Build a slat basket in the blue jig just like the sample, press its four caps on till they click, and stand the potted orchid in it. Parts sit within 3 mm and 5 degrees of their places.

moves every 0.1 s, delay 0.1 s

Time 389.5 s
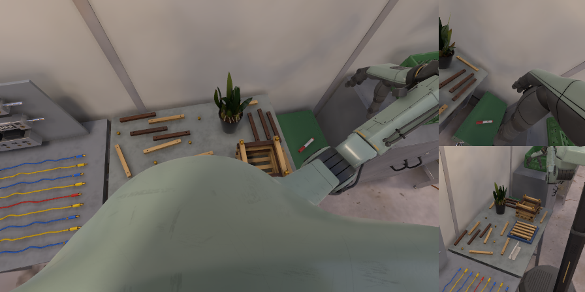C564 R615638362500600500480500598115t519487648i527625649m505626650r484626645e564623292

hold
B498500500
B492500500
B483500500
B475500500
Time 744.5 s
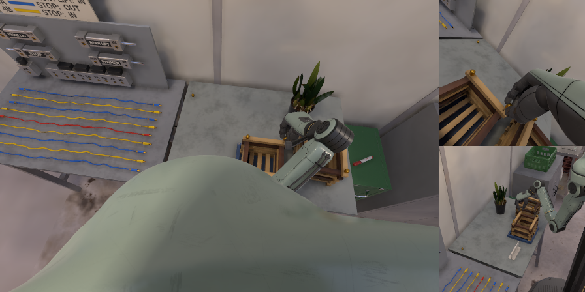C564 R561673343500600500487500599004t519544649i531567650m508567649r486551568e516661265

hold
hold
R499504499
R500508498
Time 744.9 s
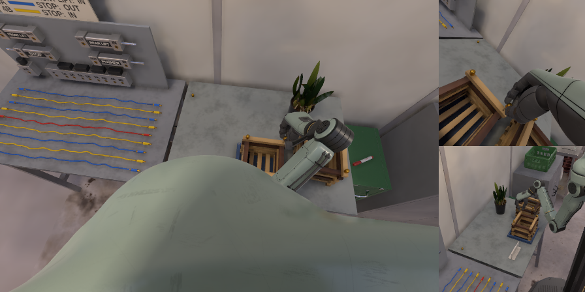C564 R561673343500600500487500599004t519544648i531567651m508567649r486551568e516661265

R500508498
R500506499
R500506500
R500506500
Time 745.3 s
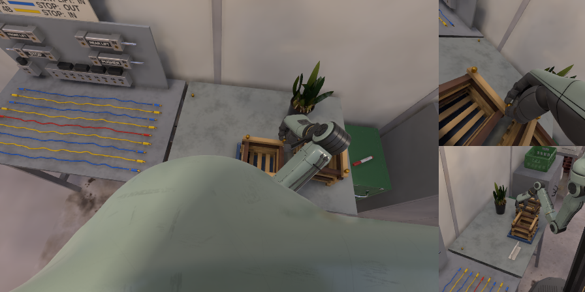C564 R561676342500600500487500599004t519544648i531567651m508567649r486551568e514662263

hold
hold
hold
Rt504515495i497487495m500495498
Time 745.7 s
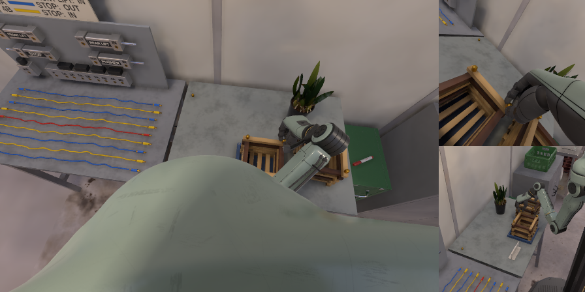C564 R561678342500600500487500599004t519545648i531568651m508567649r486551568e514662263

R500501500t504517495i497486495m500494498
Rt504517494
R499502499
R499503499
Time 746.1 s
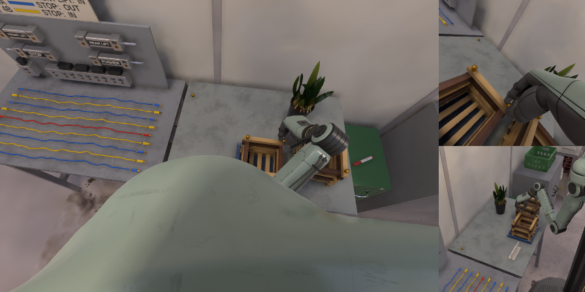C564 R561678342500600500487500599003t519545648i532567651m508567649r486551568e514662263

R499504499
R499506499t505517494i496486494
R499507499
R499508498
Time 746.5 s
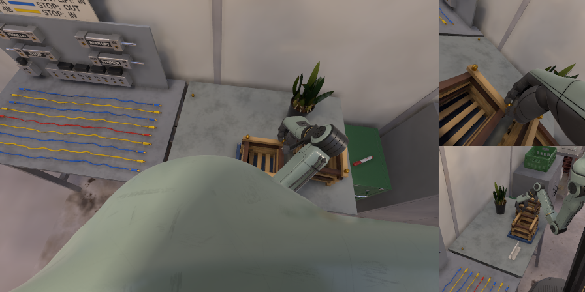C564 R561679342500600500487500599002t519545648i532567651m508567649r486551568e513662262

R499508498
hold
hold
R499502498t504513496i497490496m500496498
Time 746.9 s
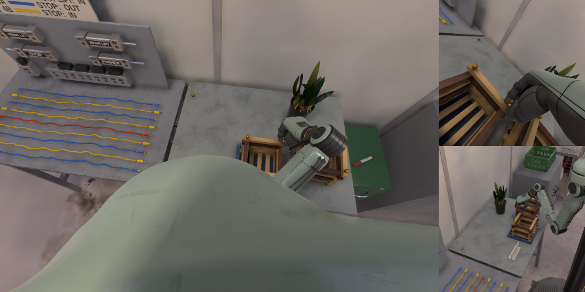C564 R561679342501600501487499599002t519545648i531566650m508567649r486551568e513662262

R499498498t501504499i499497499m500498500
R499497499t500499500i500501500m500500499
Rm500500499
Rt500499500m500501500
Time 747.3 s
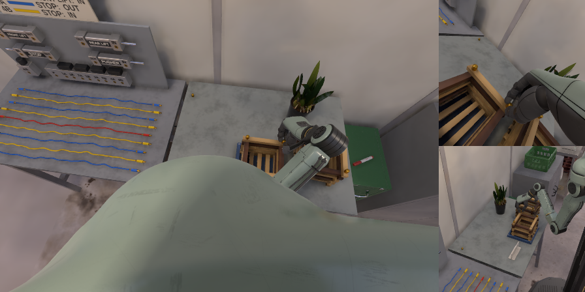C564 R560679342500600500487500599004t518544649i532568651m508568650r486551568e513662262

R498498500i500500499m500501500
R495494504t500497500i500502500m500502500
R489492510t500493500i500508499m500507499r500499503
R478498520500501500500t501490500i499511500m500511500r500498507
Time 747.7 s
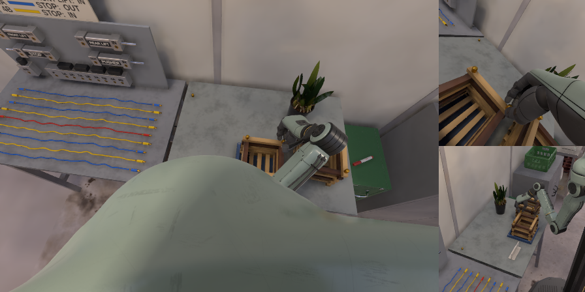C564 R559677343500600500487500599009t518541649i532570650m508570649r486551568e513662263

R468505530t501488500i499510500r500497508
R462510534t501493500r500498508
R462511535501501500500t500498500i500502500
R463511535t500501500r500500503
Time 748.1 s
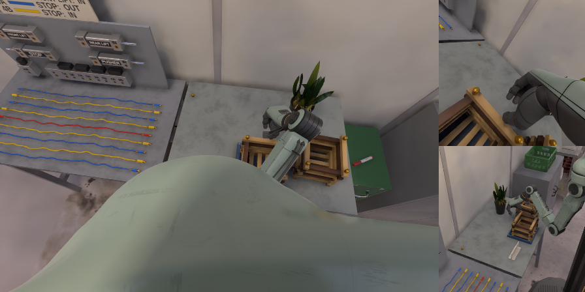C564 R545680356500600499488501599031t519530649i531581650m508581650r486548577e510662265

R463510534501501500500r500500502
R463509534
R463510534501501500500
R463511535
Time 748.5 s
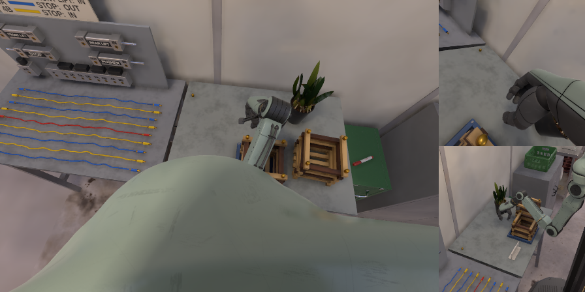C564 R529684371500600499490501599030t519531649i531581650m508581650r486548580e506662269

R463510535501501501500
R463509534
R463510534501501500500
R463510535
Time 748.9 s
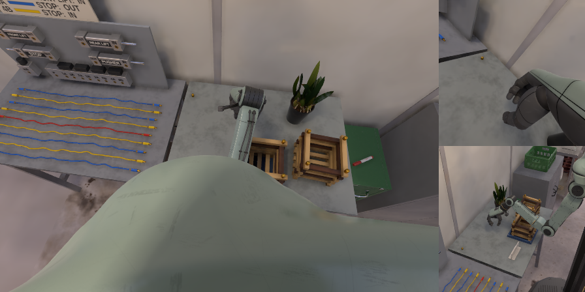C564 R512689386500600499491501600030t519531649i531581650m508581650r486548580e503660276

R463509535502501500500
R463509535
R463510535501501500500
R463510535
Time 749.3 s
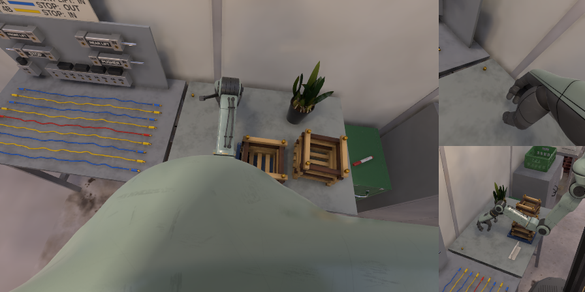C564 R495694401500600499492501600030t519531649i531581650m508581650r486548580e498657287

R463510534501501500500
R463509535
R463509535502501501500
R464509534502502501500
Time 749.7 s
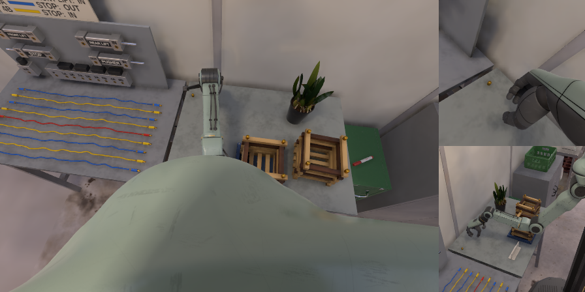C564 R479698416500600499494501600030t519531649i531581650m508581650r486548580e492650299

R465509533
R469508529501501500500
R475509525
R484510516
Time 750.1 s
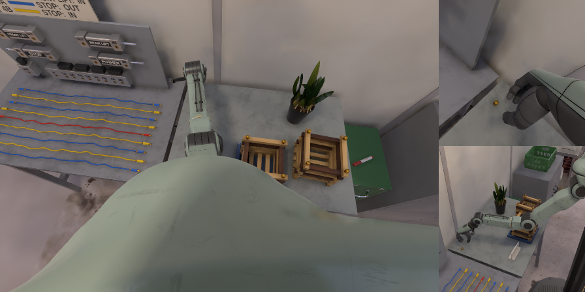C564 R464703429500600499496501600030t519531649i531581650m508581650r486548580e485639313

R493512507
R499509502
hold
R501500500
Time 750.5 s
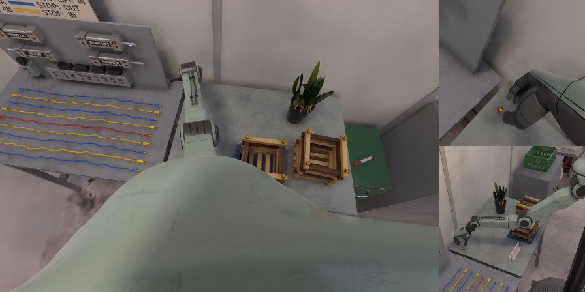C564 R461707432500600500496500600030t519531649i531581650m508581650r486548580e482633319

hold
hold
R498510500t500501500i500499500
R496521500t500505500i500495500m500496500
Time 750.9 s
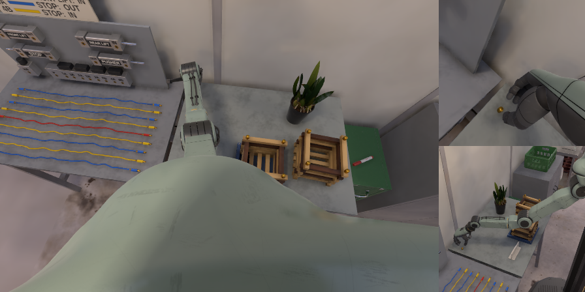C564 R461707432500600500496500600030t519531649i531581650m508581650r486548580e482633319

R496523500
R498518501t500505500i500495500m500496500
R500511500t500504500i500494500m500496500
Rt500504500m500496500
